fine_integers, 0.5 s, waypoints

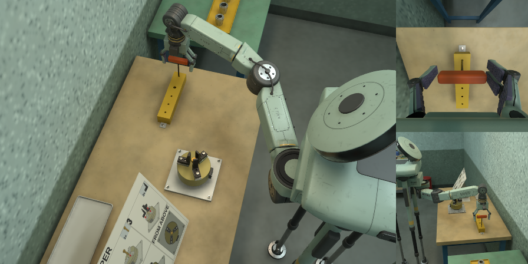R 724 -423 116, 0 -5 -100, -100 -3 0, 100. Base. Camera 349 616 1351, 14 -52 -84, -96 -29 1
72388,-42309,11632,22263,-21663,502,9989,0,0,0

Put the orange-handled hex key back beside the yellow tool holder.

71076,-41164,17485,22268,-21662,499,9992,-15,-9,-1
